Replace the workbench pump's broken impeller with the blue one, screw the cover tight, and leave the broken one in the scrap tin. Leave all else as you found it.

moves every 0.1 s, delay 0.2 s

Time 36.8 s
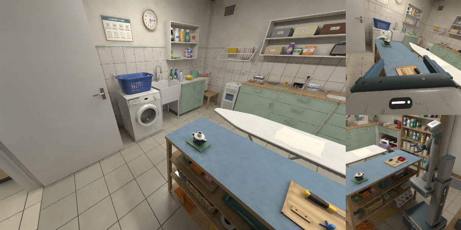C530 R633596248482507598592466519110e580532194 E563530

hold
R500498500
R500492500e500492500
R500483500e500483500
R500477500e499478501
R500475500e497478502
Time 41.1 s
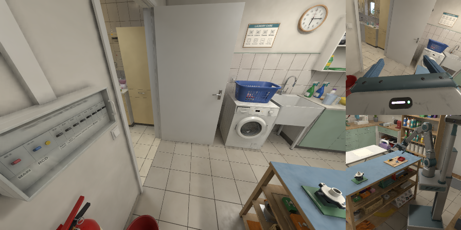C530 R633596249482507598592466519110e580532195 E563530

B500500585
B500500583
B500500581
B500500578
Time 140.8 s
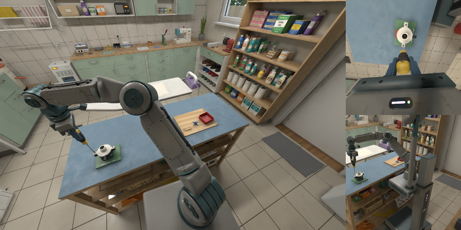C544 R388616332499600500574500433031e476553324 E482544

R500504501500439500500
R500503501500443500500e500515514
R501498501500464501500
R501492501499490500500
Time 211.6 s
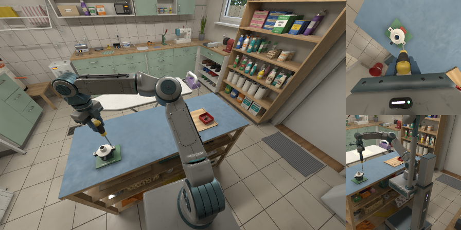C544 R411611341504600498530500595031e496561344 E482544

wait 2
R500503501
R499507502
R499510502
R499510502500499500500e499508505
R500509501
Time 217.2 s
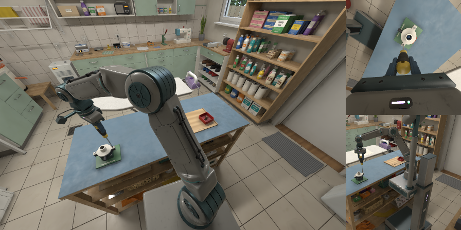C544 R411616342502600502413501549031e488537309 E482544

R501496500501455501500
R501499501500444501500
R500499500500442501500e508503514
R499500500500443500500
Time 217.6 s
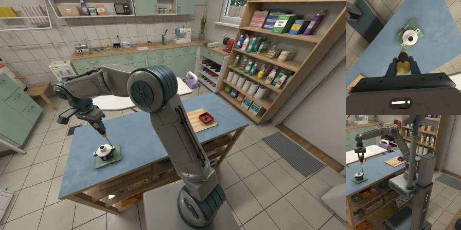C544 R411614342501600503400501507031e491536311 E482544

R500500500500443500500
R500500500500442501500
R500500500500442501500
R500500500500442501500e507508519
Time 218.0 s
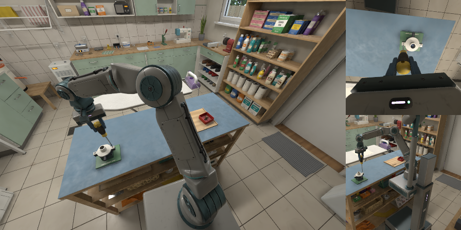C544 R411614342499600502429501429031e494538317 E482544

R500500500500442501500
R501500500500442501500
R500500499500442501500
R500500499500442501500e503515521
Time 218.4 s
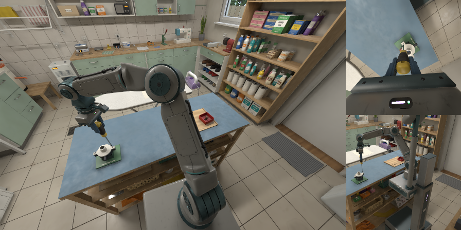C544 R411614342497600499508500400031e497542325 E482544

R500501500500443501500
R501500501500443501500
R500500500500442501500
R500500499500442501500e499518518
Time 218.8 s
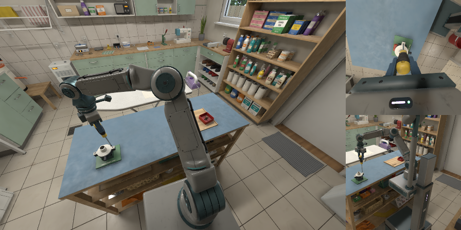C544 R411614341498600497581499441031e498548333 E482544

R501501500500442501500
R501501501500442501500
R500500500500442501500
R500500500500442501500e496518513
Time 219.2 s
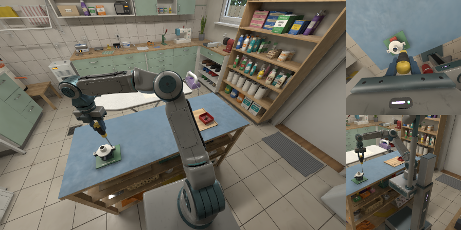C544 R411615341501600496597500523031e497556340 E482544

R500500500500444501500
R500501500500455501500
R500502500500469501500
R501504500500484500500
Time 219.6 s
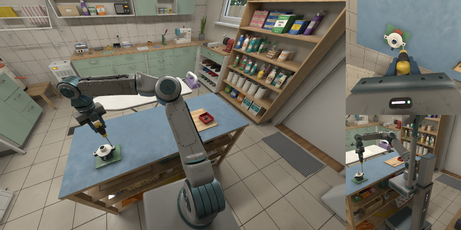C544 R410614342503600497549501587031e496562344 E482544

R501505500500494500500
R500505499e500505504
R500505500
hold
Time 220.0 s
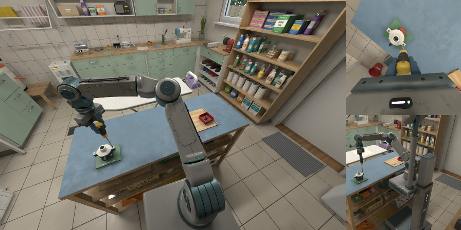C544 R410616342503600498529501596031e496564346 E482544

hold
hold
R500505500500526499500
R500504500500550499500
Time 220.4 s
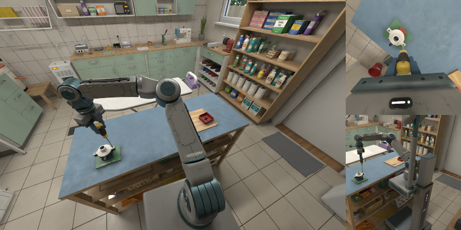C544 R410616342503600498529501596031e495564346 E482544

R500503499500560499500e504484489
R499504499500561499500
R499504500500561499500
R499504500500561499500e502483486
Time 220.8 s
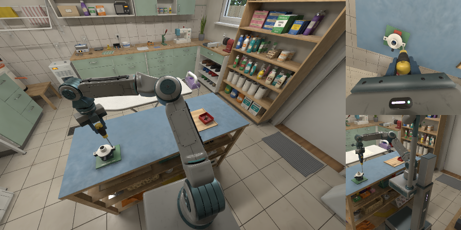C544 R410616342502600496583500555031e497558342 E482544

R499504500500562499500e502484486
R499504500500562499500
R499504500500561499500
R499504500500561499500
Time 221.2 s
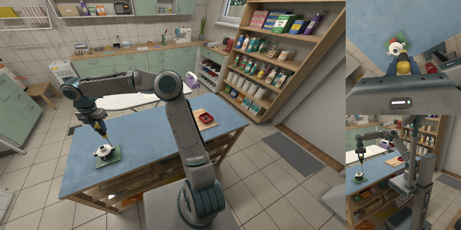C544 R410616341499600496595500469031e497550335 E482544

R499504500500561499500
R499504500500561499500e497487482
R499504501500562499500e496489483
R500504501500562500500e495489482
